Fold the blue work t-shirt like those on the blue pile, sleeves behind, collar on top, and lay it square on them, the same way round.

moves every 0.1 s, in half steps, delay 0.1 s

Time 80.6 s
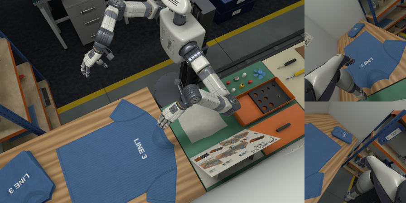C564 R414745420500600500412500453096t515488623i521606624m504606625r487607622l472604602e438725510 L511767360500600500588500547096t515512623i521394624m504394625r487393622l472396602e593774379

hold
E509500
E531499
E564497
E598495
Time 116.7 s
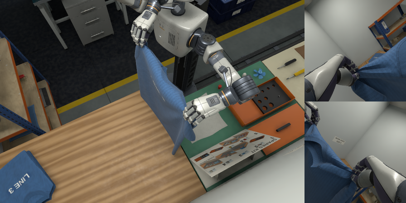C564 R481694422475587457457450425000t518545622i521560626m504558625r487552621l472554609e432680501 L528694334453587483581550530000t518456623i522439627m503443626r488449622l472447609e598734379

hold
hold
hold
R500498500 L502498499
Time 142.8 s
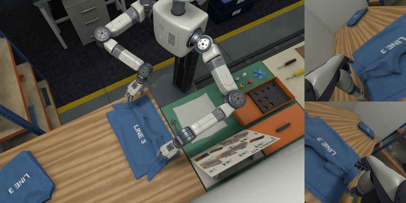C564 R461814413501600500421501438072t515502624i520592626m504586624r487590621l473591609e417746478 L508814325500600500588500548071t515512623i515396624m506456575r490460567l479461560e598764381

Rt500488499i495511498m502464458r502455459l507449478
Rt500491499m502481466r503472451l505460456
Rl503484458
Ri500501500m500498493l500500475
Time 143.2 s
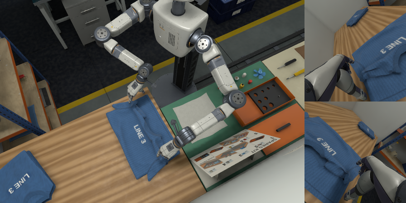C564 R461814413501600500421501438071t515488623i515605624m506544581r490540573l479537576e417746478 L508814325500600500588500548071t515512623i515396624m506456575r490460566l479461560e598764381

Rm500499495r500500498
Rt500501500i500497501m500500496r500500499l500500496 Lt500498501i500501501
R501502496500494500500t500511501i500488502 L499502504500510500500t500483501i500512501
R504504488500482500500t500515501l500500499 L496506512500522500500t500483501
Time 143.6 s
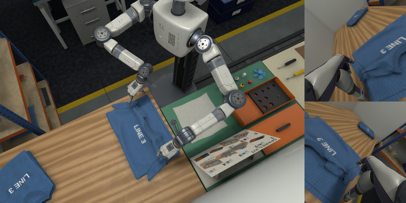C564 R461814413501600500421500438071t515488623i515605624m506543575r490540567l479539560e417746478 L508814325500600500588500548071t515512623i515396624m506456575r490460566l479461560e598764381

R508508485500474500500t500514500i500487500 L494508519500532500500t500487500i500513500
R509508482500472500500t500513500i500489500 L492508521500534500500t500488500i500512500
R509508482500472500500t500514500i500489500 L494508521500536500500t500486500i500512500
R509508482500472500500t500513500i500488500 L494508519500536500500t500488500i500512500
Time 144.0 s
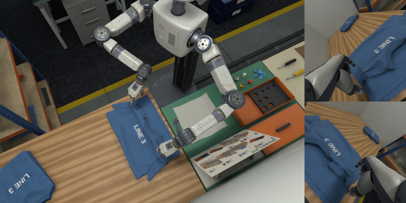C564 R463815410500600500432501427045t515506624i515588625m506544574r490540566l478539560e416746478 L507815328500600500595500530043t515493624i515414625m506456575r490460566l479461560e597765381

R510508484500472500500t500505500i500490500e497492503 L492508521500536500500t500492499m500500499r500499499l500500499
R510508484498472501500t500502500i500495500 L492508521500536500500t500498500m500500499r500499500l500501500
R509508482498472501500t500502500i500498500 L494508521500536500500i500504500l500500501e485500494
R509508482500470500500i500499500 L494508521500536500500t500489498i501515497m500500498r500500498l500500499e481504494
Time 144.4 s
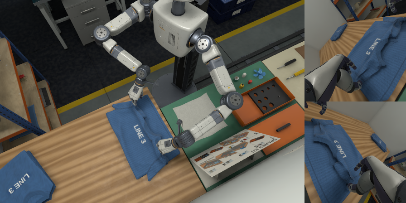C564 R464817407500600500447500415028t515517624i515575626m506544574r490540566l478539560e416745479 L506817332500600500600500506025t515480624i515425625m506456574r490460566l479461559e594767381

R509508482500472500500t500502500i500495499 L494508519500534500500t500499500i500501500m500500501r500501500l500499500e479508494
R510508484500472500500t501507499i501490498m500500497r500500498l501501498 L492510520502534499500t500502501i500495501e478512497
R509508482499472498500t500501500i500501500m500499500r501500500l501500500 L492510520502536499500i499492501r500500501l500500501
R509508482499470498500i499504501m500500501r500500501 L492508521500536500500
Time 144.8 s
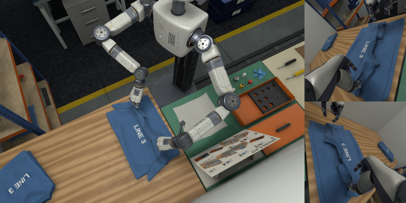C564 R466819403499600500465500406022t515520624i516570625m506544573r490540565l479539559e415745479 L504818336500600500598500482021t515478624i516429625m506457574r490460566l478461559e591768380

R509508482500470500500i499505501r500500501 L494508521500536500500t500501500
R510508484500472500500 L494508521500536500500
R510508484500472500500 L494508521500536500500
R509508482499472498500 L494508519500534500500
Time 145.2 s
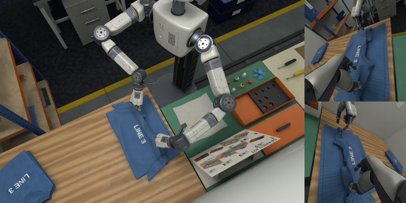C564 R468820400500600501484500401024t515520624i515574625m506543574r490540566l479539559e415745479 L503820341500600500590500457025t515481625i515426625m506456574r490460566l478461560e586770379

R509508482500472500500 L494508519500534500500
R509508482500472500500e504492494 L492510521502536499500
R509508482500472500500e509490489 L492508521500536500500
R509508482497472499500e508490491 L492508520500536500500
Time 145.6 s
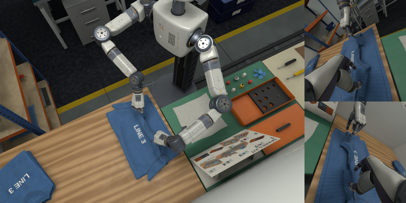C564 R470822396500600501504501400024t515520624i515574625m506543574r490540566l479539560e416745478 L502822345500600500578500437025t515481625i515426625m506456574r490460566l478461560e580771378

R509508482500472500500e508492491 L494508521500536500500
R510508484500472500500e512492485 L494508521499534498500
R508516487500478500500 L494516519499526498500
R506522487 L492522513
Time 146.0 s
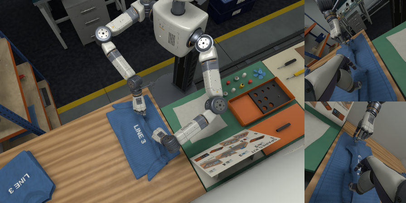C564 R472824393500600500523501403024t515520624i515574625m506543574r490540566l479539560e418743476 L500824349500600500560500420025t515481625i515426625m506456574r490460566l478461560e575773377

R506530487 L494532513
R507534489 L494534513
R505534490 L495532510
R505534490 L495534510e497506503
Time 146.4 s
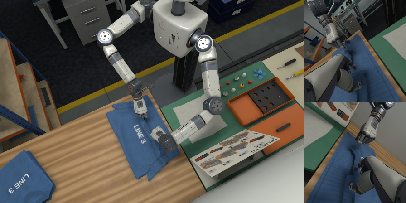C564 R473829390500600500528500404024t515520624i515574625m506543574r490540566l479539560e420747474 L499829352500600500555500417025t515481625i515426625m506456574r490460566l478461560e573775378

R506524492 L497526509
R503512495 L497512505
hold
hold
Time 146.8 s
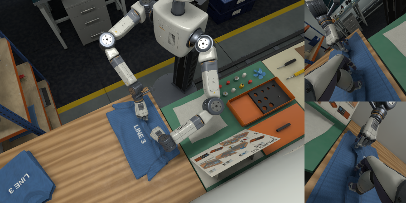C564 R474834389500600500528500404024t515520624i515574626m506543574r490540566l479539560e422750472 L498834353500600500555500417025t515481625i515426625m506456574r490460566l478461560e572776379

R500500500 L500500500
R500508500500496500500 L500506500
R500514500500492500500 L500514500
R498520501500490500500 L500520500
R498518501500490500500 L500520500
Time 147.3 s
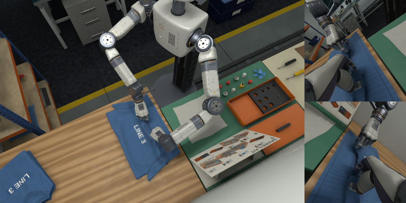C564 R474835389500600500530500405024t515520624i515574625m506543574r490540566l479539560e423751472 L498835353500600500555500417025t515481625i515426625m506456574r490460566l478461560e572777379

R500520500500490500500 L500520500
R500518500500490500500e504518499 L501518502
R500520500500490500500e503524501 L501518502
R498518501500492500500e498524507 L500518500
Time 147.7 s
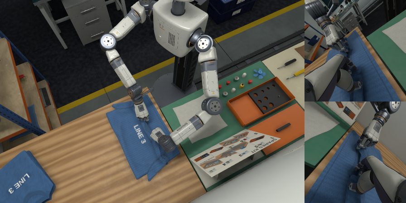C564 R474839389500600500537500407024t515520624i515574625m506543574r490540566l479539560e423753472 L498839353500600500555500417025t515481625i515426625m506456574r490460566l478461560e571778379

R500512500499494498500
hold
hold
Rt500501500i500499500 Lt500498500
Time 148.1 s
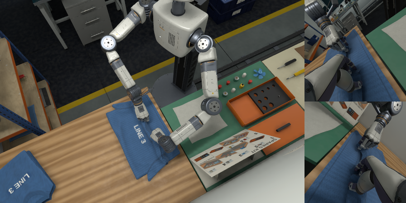C564 R474842389500600500541500409024t515520624i515574625m506543574r490540566l479539560e423756472 L498841353500600500555500417025t515481625i515426625m506456574r490460566l478461560e571779380

Rt500507499i501493499m500500499r500500499l500500499 Lt500492499i500506500m500500499r500500499l501500499
Rt500512498i501488498m500500497r500500497l500500498 Lt501487497i502512498m500500497r500500497l501500497
Rt501514497i502486497m500500497l501500497 Lt501485497i502515497
Rt501513497i501488497m500500497r500500497 Lm500500497r500500497l501500497
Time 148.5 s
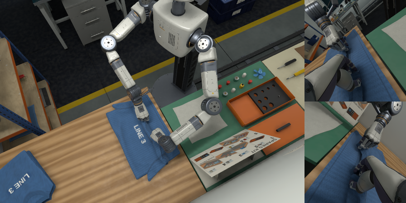C564 R474842389500600500541500409011t515528623i516565624m506543572r490540564l479539558e423756472 L498841353500600500555500417010t516471623i516435624m506456572r490460564l479461558e571779380

Rt501509498i501492498m500500497r500500497l501500497 Li500504499m500500497r500500497
Rt500507499i500494499m500500497r500500497 Lt500497500i500502500m500500497r500500497l501500498
Rm500500497r500500497l500500498 Lm500500497r500500497l500500498
Rt500504499i500496499m500500497r500500497l500500498 Lt500497500i500503500m500500497r500500497l500500498
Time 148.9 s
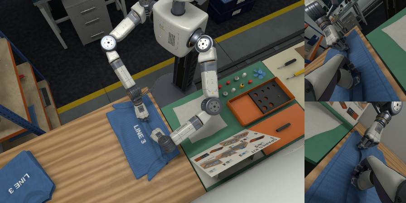C564 R474842389500600500541500409000t516540621i517555622m506543568r490540561l479539555e423756472 L498841353500600500555500417000t516463622i517442623m506456569r490460561l479461555e571779380

Rt500502500i500498500m500500497l500501498 Lt500494499i500506499m500500497l500500498
Rt500503500i500497500m500500497r500501498 Lt500492498i500508498m500500497r500499498l500499498
Rt500504499i500495499m500501498l500501499 Lt500489497i501510497
Rt500508498i501492498l500501499 Lt501487495i502512495m500499498l500499499
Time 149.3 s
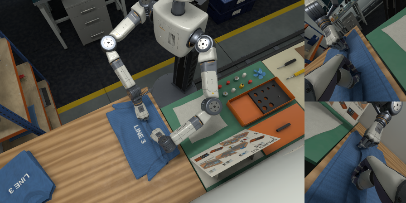C564 R474841389500600500541500409000t516541621i517553622m506544564r491540558l479540552e423756472 L498841353500600500555500417000t516461622i516444623m507456565r490460558l479460552e571779380

Rt501510497i502491497m500501499r499501499 Lt501485494i502515494r500499499l500499499
Rt501513495i502487494l500501499 Lt501482492i503518492
Rt502517493i503483492r500501499 Lt502477489i504523489r499499499l500499499
Rt503520491i504480490r500502499 Lt503475488i505524488r499499499
Rt503522490i504478489 Lr500498499
Rt503522489i504477488 Lt502474488i504525488
Rt503523489
Ri504476487 Lt503474487i505526487
Lt503473487i505527486r499500500
Rt504523488i504475486
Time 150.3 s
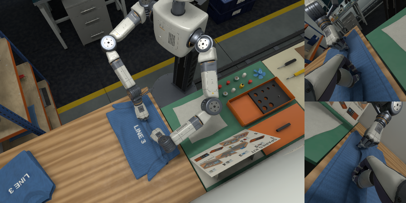C564 R474841389500600500541500409000t514544622i517552624m507545563r490543556l478541551e423756472 L498841353500600500555500417000t516460623i516445624m507455563r490457556l478458551e571779380

hold
Lt503472486
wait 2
R501494502 L503494501
R503486503 L504486501
R505480503 L505482503
R505480503 L505480503
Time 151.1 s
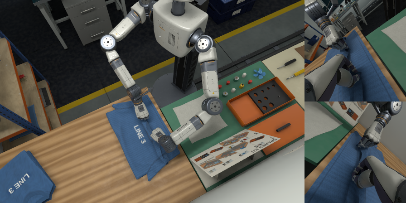C564 R474840389500600500541500409000t514544622i517552624m507545563r490543556l478541551e423756473 L499840354500600500555500417000t516460623i516445624m507455563r490457556l478458551e571779380

R505482503 L505482503
R505482503 L505482503
R512486504t501498503i499501502m500499511r500497510l501498509 L510488505
R517492507 L515492508
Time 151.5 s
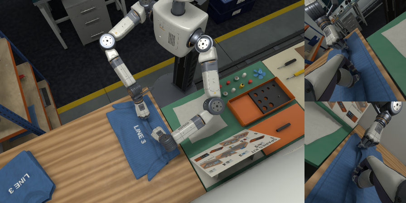C564 R475836390500600500541500409000t514544622i517552624m507545564r490543557l478541551e422754473 L500836354500600499555499417000t516460623i516445624m507455563r490457556l478458551e574777379

R521496512t501501502i500499501 L520496510
R523498511t501504500i501496499 L521498512
R518498511t502515494i503484494m500500499r500501499l500500498 L520498510
R513500506t501511496i501488496m500500497r500500497
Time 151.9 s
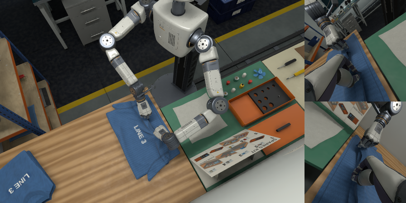C564 R479835392500600500541500409000t515542625i517553626m507544574r490540566l479539560e422753473 L504835356500600500555500417000t516460623i516445624m507455563r490457556l478458551e578777380

Rt501504498i500495498m500500497r500500497l501500497
Rm500500497r500500497l500500497
Rt501504498m500500497r500500497 L500500500
Ri500496499m500500497r500501498l500501498
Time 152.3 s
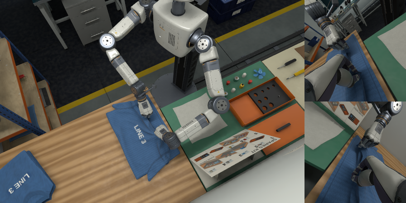C564 R480835392500600500541500409000t514542624i517553626m507544570r490540562l479539556e422754473 L504835357500600500555500417000t516460623i516445624m507455563r490457556l478458551e580776380

Rt501504499
R501494502t501499500i500501500m500500501r500501500l500500501 L505496503
R502488506t501486501i499513501m500500504r500500502l500499502 L509494503
R501484508t501479500i499523500m500500506r500500504l500499504 L513492506
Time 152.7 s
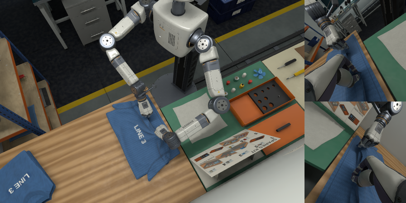C564 R481835392500600500541500409000t514540624i517554626m507544569r490541561l479540555e422753473 L505835357500600500555500417000t516460623i516445624m507455563r490457556l478458551e580776380

R503484508t500478500i499522500r500501503l500499504 L513492506
R503484508i499513499r500500502l500500502 L515490506
R503484508r500500502 L515490506
R503484508 L515490506
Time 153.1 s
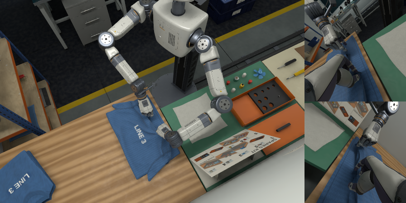C564 R481831394500600500541500409028t515517625i515577626m507544574r490541565l478539559e421752474 L508833358500600499555499417000t516460623i516445624m507455563r490457556l478458551e583775380

R503484508r500499501 L513490506
R503484508i500499500 L513490506
R501486508 L513492506
R501486508t500501500 L515492506
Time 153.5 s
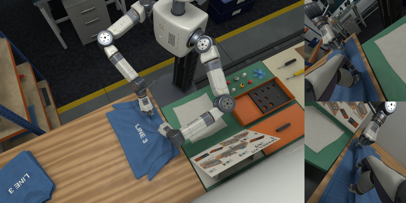C564 R481828395500600500541500409029t515516624i515578626m507544574r490540566l478539559e420750475 L510831359500600500555500417000t516460623i516445624m507455563r490457556l478458551e587774381

R503484508 L515490506
R502484506 L515490506
R503484508 L515490506
R503484508 L513492506
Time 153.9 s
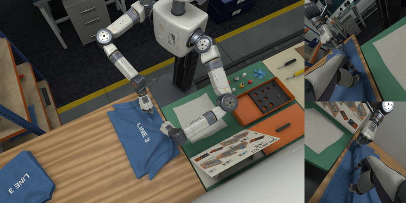C564 R482825397500600500541500409028t515517625i515577626m507544574r490540566l478539559e418748476 L513829360500600499555499417000t516460623i516445624m507455563r490457556l478458551e590773381

R503484508 L513492506
L510494505
R501496502
hold
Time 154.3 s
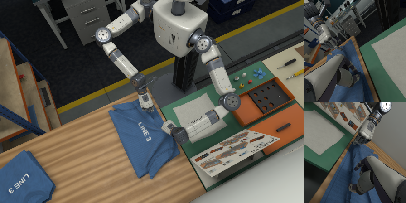C564 R482823398500600500541500409028t515517625i515577626m507544574r490540566l478539559e418746477 L515828362500600499555500417000t516460623i516445624m507455563r490457556l478458551e593771382

hold
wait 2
R498494507500514500500t500498500i500502500 L489506493
R496490512500526500500t500492500i500507500e492498509 L477512487
R492486513500534500500 L470516485
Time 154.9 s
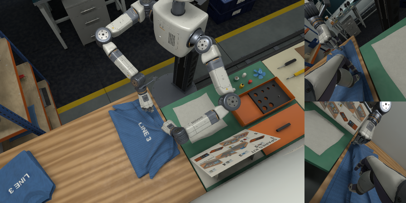C564 R482822399500600500538500408029t515517624i515577626m507544574r490540566l478539559e417746477 L515828361500600500555500417000t516460623i516445624m507455563r490457556l478458551e592772382

R493486511500534500500 L470516485
R494486513500534500500 L470518485
R494484513500534500500 L469516483
R494484513500536500500 L470516485
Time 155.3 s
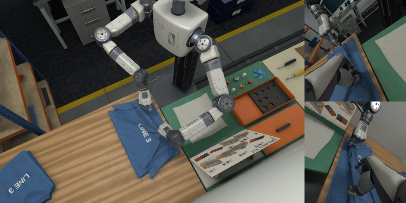C564 R480819401500600500513500401039t515509624i515584626m507544574r490540566l478539559e416748479 L508832358500600500555500417000t516460623i516445624m507455563r490457556l478458551e583775380

R494486513501534502500e504500494 L470516485
R494486513501534502500e503496495 L472516484
R493484511500534500500e508496491 L472516484t503473487
R494484513500534500500e508494491 L482508489t501482492i503517492m500500502r500501502l500501501
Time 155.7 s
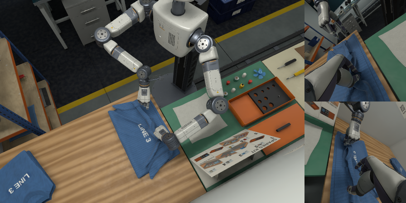C564 R479817404500600500492500400039t515509624i515584626m507544574r490540566l478539559e416748478 L503835355500600500555500417000t516460623i516445624m507455563r490457556l478458551e577777380

R494488515500532500500 L492504496t499502499i500498499m500500504r500501504l501501503
R496492520501528502500 Lt499516501i499485501m500501509r501503507l501502507
R495496525500524500500 Lt499519502i499483502r500502507l501501504
R496500527500520500500 Li499486502
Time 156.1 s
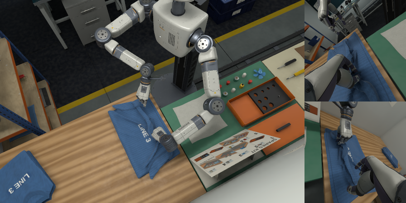C564 R478814407500600500470500405039t515509624i515584626m507544574r490540566l478539559e417747477 L500836354500600500555500417001t516464623i516441624m507456568r490459560l479460555e574778379

R494500527500520500500 Lt500506500i500495500m500500502r500500502l500500502
R497500528500520500500 Lt500501500m500500502r500499502
R497500528500520500500 Li500501500
R497502530503520501500 Ll500500501
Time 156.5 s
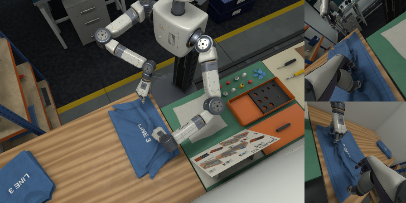C564 R477814413500600499455499411039t515509624i515584626m507544574r490540566l478539559e417749478 L500836354500600500555500417021t515478624i515428625m507457574r490460566l478460558e574778379

R495500529503520501500
R495500529500520500500
R496500527500518500500 L500498500t500506500i500494500l501501501
R498500520500512500500e503496497 L501482497t500512500i500487500
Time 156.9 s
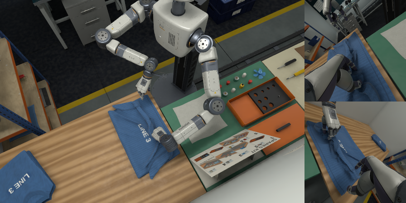C564 R476814418500600500444500417039t515509624i515584626m507544574r490540566l478539559e417750478 L500836354500600500555500417021t515478624i515428626m507457574r490459566l478460559e574778379

Re501494497 L503462495t500511500
L504452492i500494500
L502452493
L502452493
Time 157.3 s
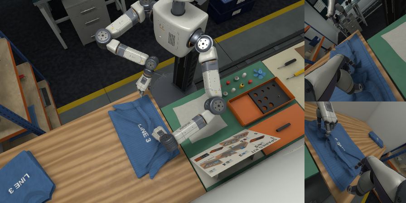C564 R476814420500600499440500420039t515509624i515584626m507544574r490540566l478539559e417750478 L501830353500600499555499417039t515490625i515416626m507457574r490459566l479461560e575775379

L503450495
L504450494
L504454494e504476492
L503470495
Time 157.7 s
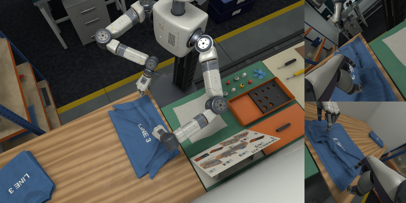C564 R476814420500600500440500420039t515509624i515584626m507544574r490540566l478539559e417750478 L502819351500600499555500417039t515490624i515416626m507457574r490459566l479461560e576771377

hold
L500500500
hold
hold
R500500500 Lt500501500i500499500m500500501
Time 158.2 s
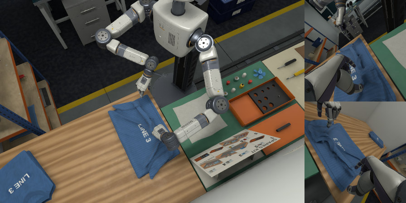C564 R476814420500600500440500420039t515509624i515584626m507544574r490540566l478539559e417750477 L502816351500600500555500417039t515490624i515416626m507457574r490459566l479461560e576770377

Lt500506501i501493501m499499512r500500503l500500501
Lt500513501i503489501m498489532r499499525l501502514
Lt500517499i505483499m498461546r497473550l499490538
Lt500515497m498441535r497444549l493458545
Li503492498m500451515r499445526l491438526
